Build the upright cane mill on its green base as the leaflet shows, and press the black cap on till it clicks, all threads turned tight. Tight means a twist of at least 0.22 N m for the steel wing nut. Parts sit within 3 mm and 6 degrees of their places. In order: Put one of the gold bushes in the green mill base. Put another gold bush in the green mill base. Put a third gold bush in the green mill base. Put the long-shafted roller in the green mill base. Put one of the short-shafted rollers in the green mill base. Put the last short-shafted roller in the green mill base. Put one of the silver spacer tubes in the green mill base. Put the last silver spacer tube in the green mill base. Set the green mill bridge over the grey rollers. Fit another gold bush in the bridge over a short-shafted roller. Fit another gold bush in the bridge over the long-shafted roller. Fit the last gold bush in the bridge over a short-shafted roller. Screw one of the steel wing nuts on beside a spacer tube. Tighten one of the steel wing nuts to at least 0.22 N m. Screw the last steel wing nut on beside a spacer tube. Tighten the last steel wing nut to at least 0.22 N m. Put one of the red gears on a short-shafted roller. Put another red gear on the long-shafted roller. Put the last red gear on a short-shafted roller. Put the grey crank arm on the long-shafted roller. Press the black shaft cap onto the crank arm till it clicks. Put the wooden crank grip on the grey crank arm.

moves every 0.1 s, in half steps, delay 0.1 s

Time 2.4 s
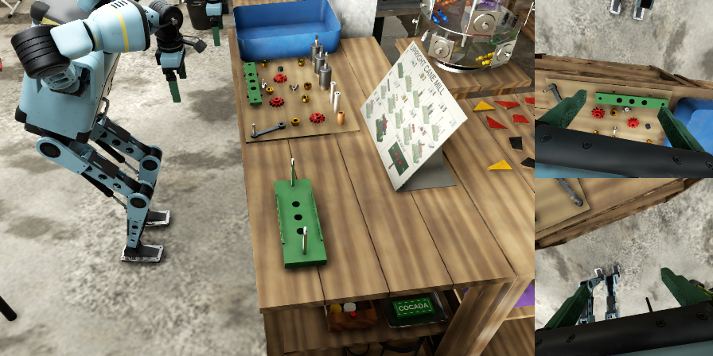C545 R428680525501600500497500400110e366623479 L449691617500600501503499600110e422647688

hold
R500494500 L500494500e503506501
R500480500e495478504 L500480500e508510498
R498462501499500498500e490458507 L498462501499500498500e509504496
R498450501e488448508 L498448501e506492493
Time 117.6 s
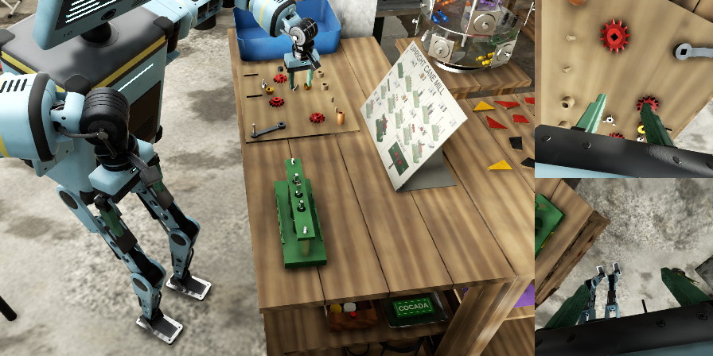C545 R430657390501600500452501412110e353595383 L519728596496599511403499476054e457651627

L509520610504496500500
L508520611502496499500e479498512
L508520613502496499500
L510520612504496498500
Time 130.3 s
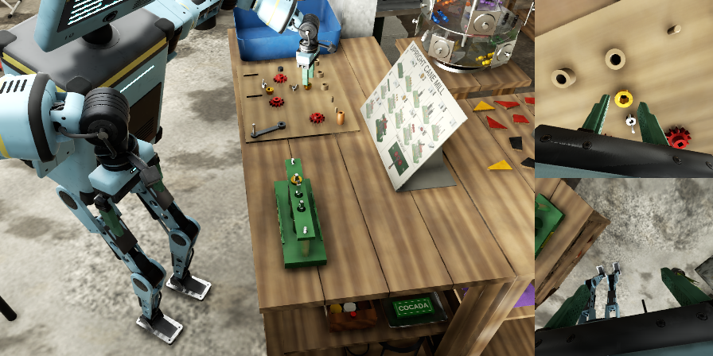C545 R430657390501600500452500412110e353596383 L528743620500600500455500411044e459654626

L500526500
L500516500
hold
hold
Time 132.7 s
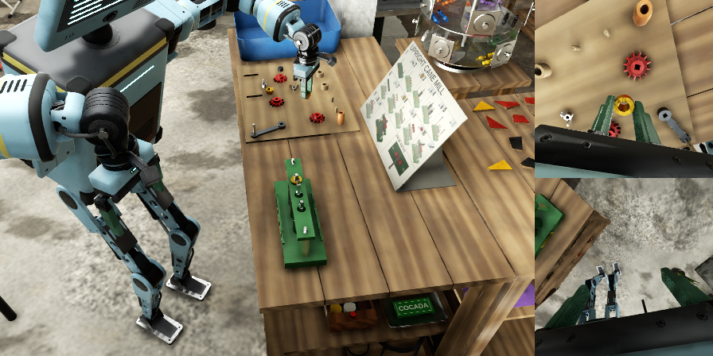C545 R430657390501600500452500412110e353596383 L523729575500600501449501414029e465656623

L488474393498504501500e545510464
L488470389500506500500
L485474392500506500500
L487472396500504500500
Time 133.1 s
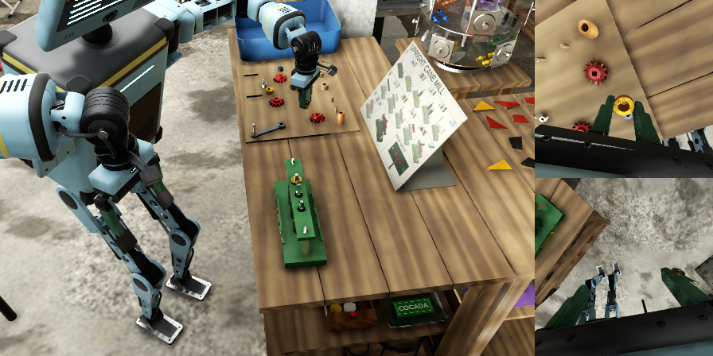C545 R430657390501600500452500412110e353596383 L520723553500600501446501416029e474658614

L487472396498504501500
L488472393498504501500
L487472396500506500500
L487472396e550500422
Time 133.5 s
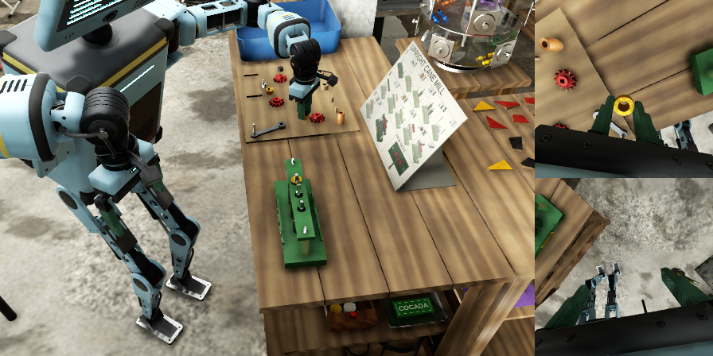C545 R430657390501600500452500412110e353596383 L517717530500600501443501418029e485661601

L488470393500504500500
L486470394498506501500
L487472396
L488472398500504500500
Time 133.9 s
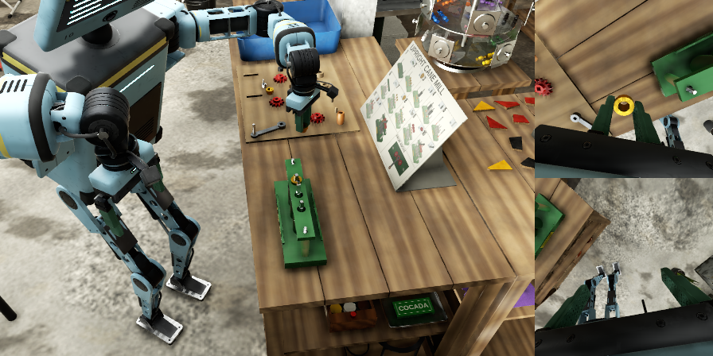C545 R430657390501600500452500412110e353595383 L515711508500600501441501420029e495661582

L487472396500506500500
L486472394500506500500
L486474394500504500500
L486476394500504500500
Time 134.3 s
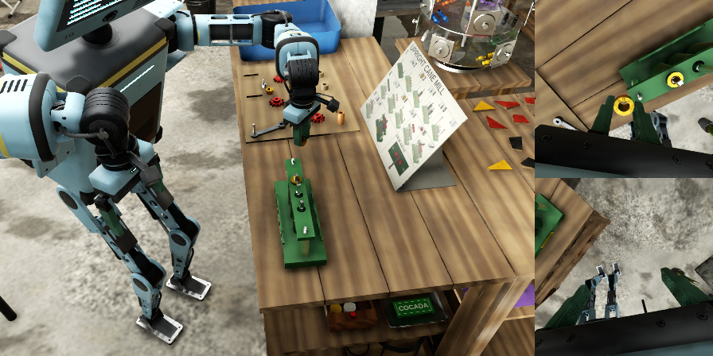C545 R430657390501600500452500412110e353595383 L512705485500600501438501422029e499659560

L488478393499506498500
L488482393
L487488396498504501500
L489496415498504501500
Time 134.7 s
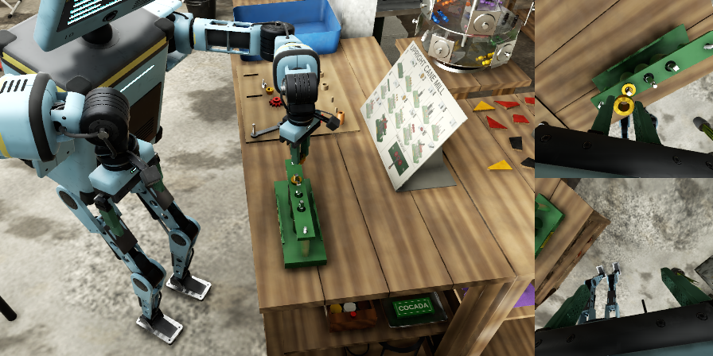C545 R430657390501600500452500412110e353595383 L509701462500600501435501424029e498657538

L492504440499504498500
L496504469499502498500
hold
hold
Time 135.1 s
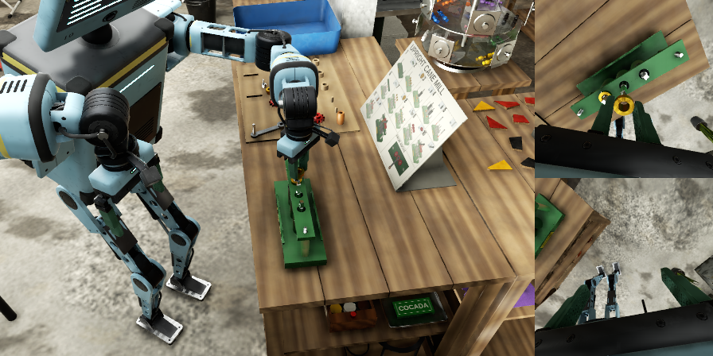C545 R430657390501600500452500412110e353595383 L508702454500600501434501425029e496656529

hold
L500514500
L502528499
L503534501
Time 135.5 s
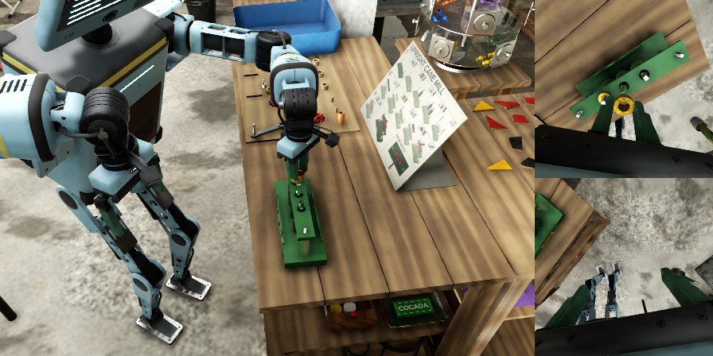C545 R430657390501600500452500412110e353595383 L508705454500600501434501425029e496658530

L500530500
L500534500499500498500
L500540500
L500542500
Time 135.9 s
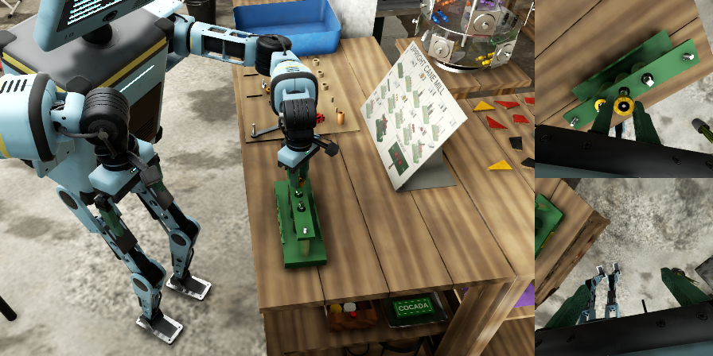C545 R430657390501600500452500412110e353595383 L508712454501600501434501425029e495662530

L500536500
L500530500
L500524500
L500520500
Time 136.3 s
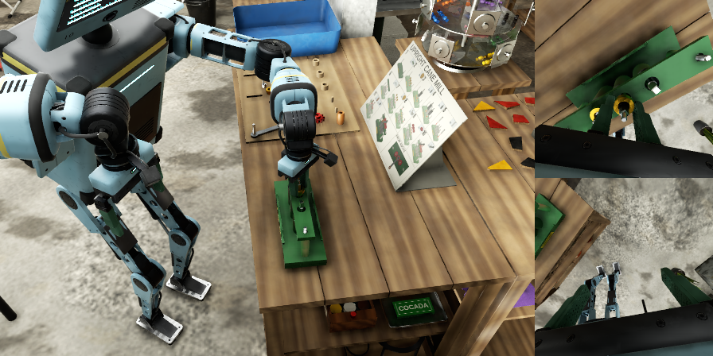C545 R430657390501600500452500412110e353595383 L508719454501600501434501425029e495665530

L500520500
L501514502
hold
hold
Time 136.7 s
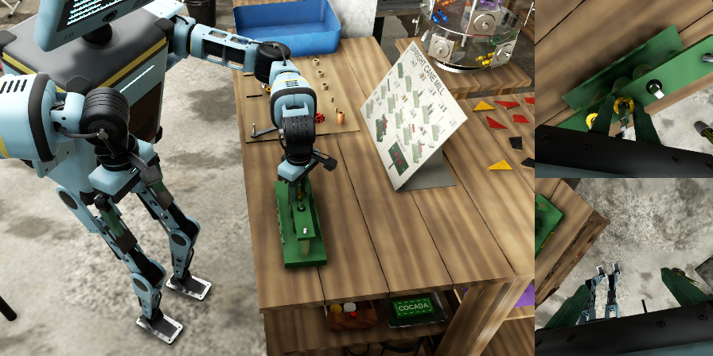C545 R430657390501600500452500412110e353595383 L508721454501600500434501425029e495666530

L501502502502500499515
hold
hold
L499500498
L499500498
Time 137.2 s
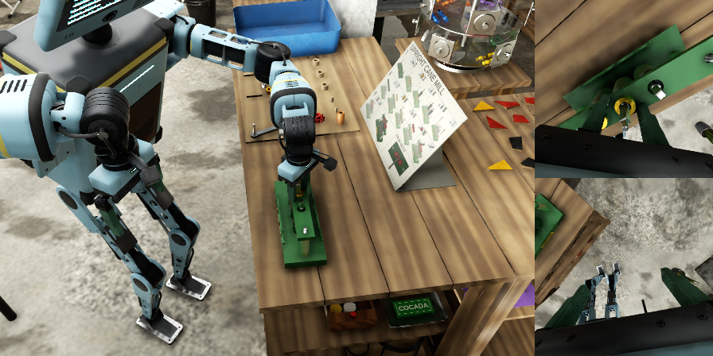C545 R430657390501600500452500412110e353595383 L508722454501600501434502425044e495666530

hold
hold
L500482500
L500454500
L500424504e508456507
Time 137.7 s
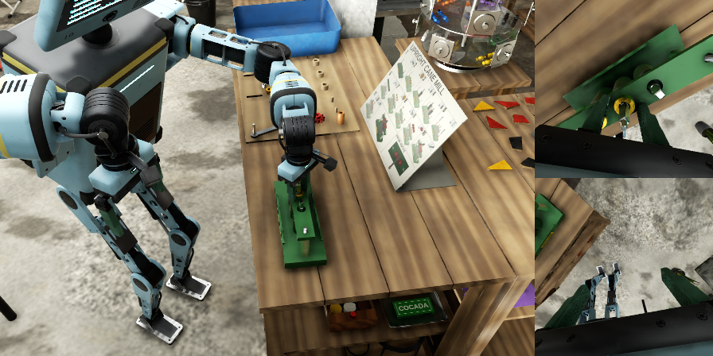C545 R430657390501600500452500412110e353595383 L508719454501600501434502425044e495664530

L500406513
L501422544
L500462581
L500500608
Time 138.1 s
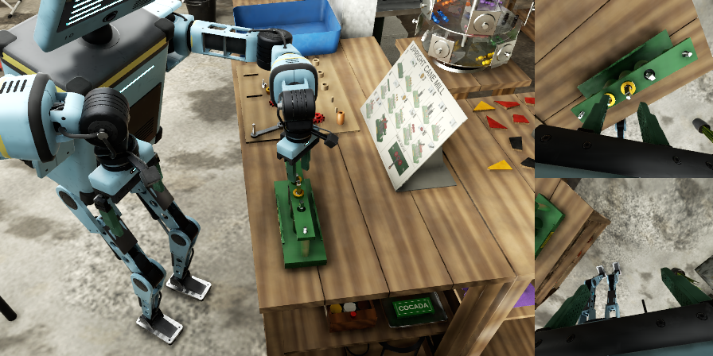C545 R430657389501600500452501412110e353596383 L508703460502600501434502425044e498656539

L498518614499500503500
L497526612
L496530610
L496530610
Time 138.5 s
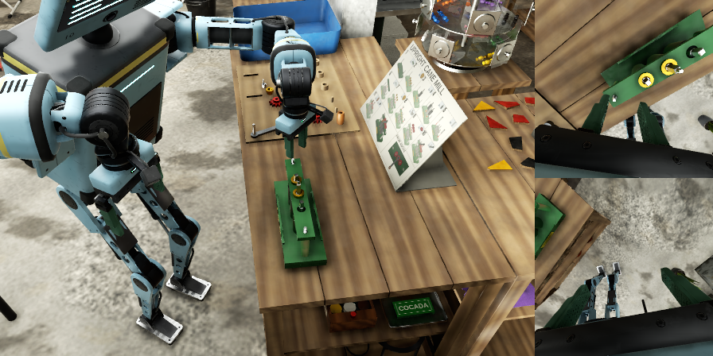C545 R430657390501600500452501412110e353596383 L508706484501600500434501425044e499660564

L493530609
L491530610
L493530609
L493530609
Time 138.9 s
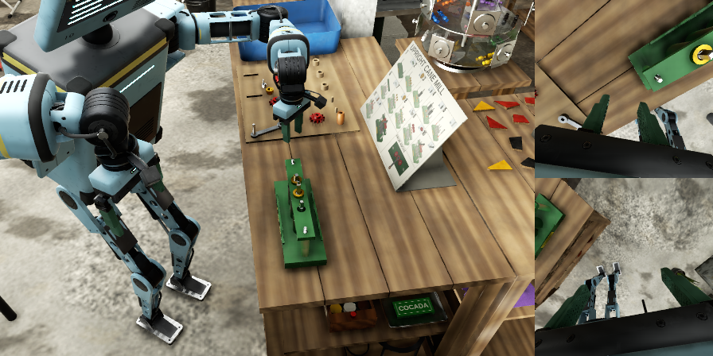C545 R430657390501600500452501412110e353596383 L506713508500600500434501425044e493662587

L491530610e449490599
L491530610
L491528608
L489530609
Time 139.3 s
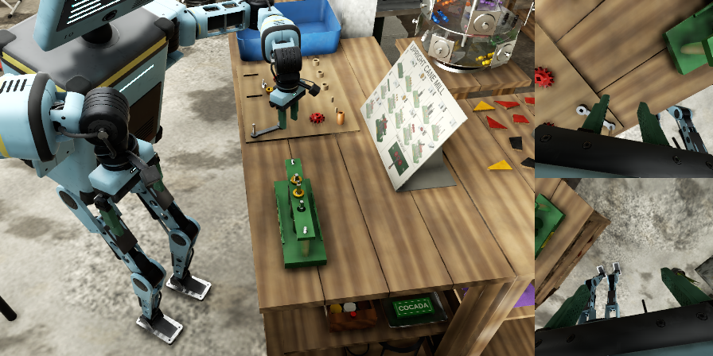C545 R430657390501600500452501412110e353595383 L505719531500600500434500425044e480660607

L487528610
L487528610
L486528608
L484530609
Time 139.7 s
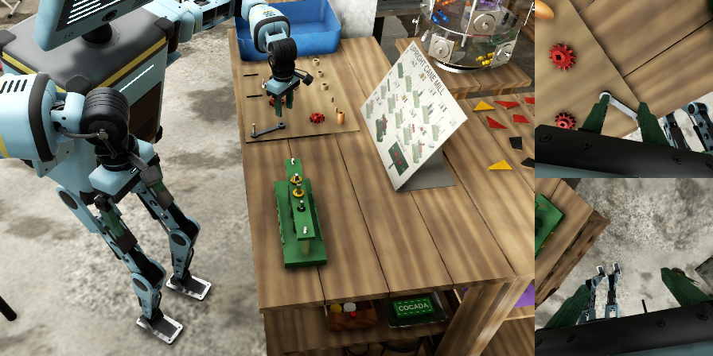C545 R430657390501600500452501412110e353595383 L502725555500600500434500425044e464655623

L484530609
L484528609e426472539
L482528608502500499500
L482528608
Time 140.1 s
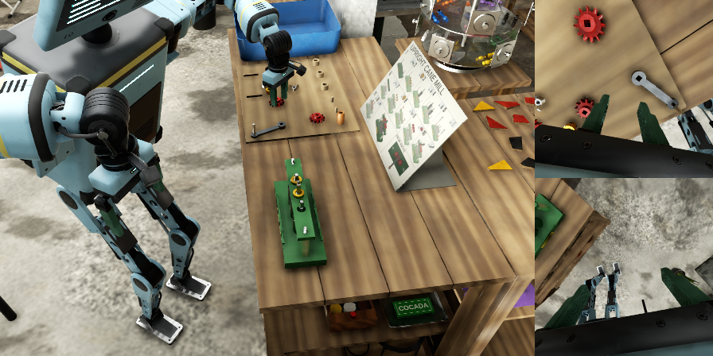C545 R430657390501600500452500412110e353596383 L498732578500600500434500425044e448648632

L480528609
L480530609
L481528606e452482511
L484524593
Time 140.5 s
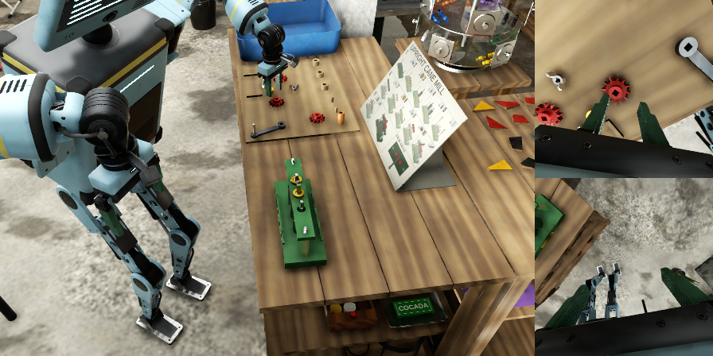C545 R430657390501600500452501412110e353596383 L494738601500600500434500425044e436642635

L486520575
L491512546
L497504517
hold
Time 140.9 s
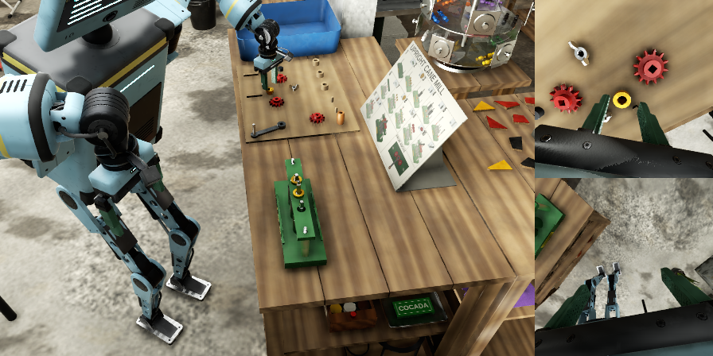C545 R430657390501600500452500412110e353596383 L491741615500600500434500425044e432641636

hold
L500502500
L498514501
L498526501
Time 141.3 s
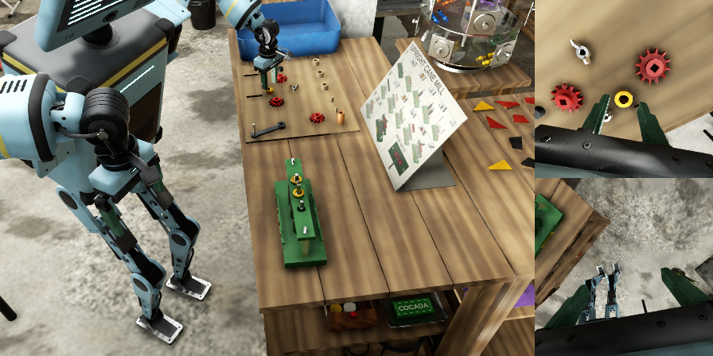C545 R430657390501600500452500412110e353596383 L491742615500600500434500425044e433641636

L500530500
L500526500
L500516500
hold
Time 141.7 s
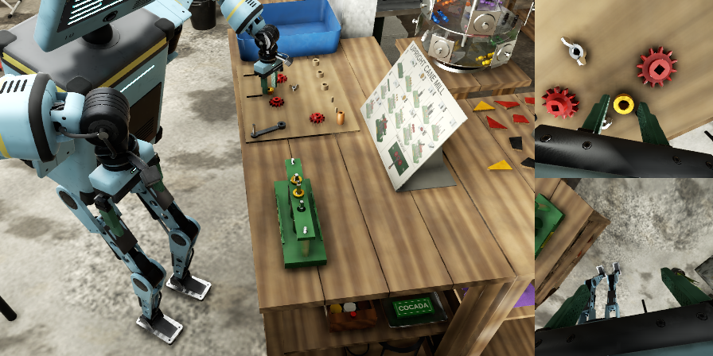C545 R430657390501600500452500412110e353596383 L491748615500600500434500425044e436642635

hold
L500498500500500500460
L500498500500500500460
L500500500500500500463
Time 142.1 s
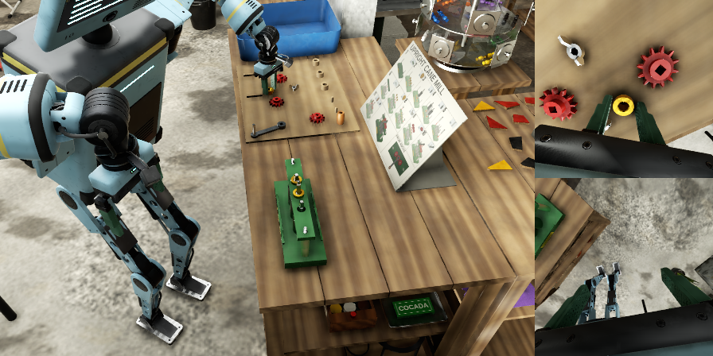C545 R430657390501600500452500412110e353596383 L491748615500600501434500425028e436642635

hold
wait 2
L501474493
L504448480e478492504
L510442449e490498502
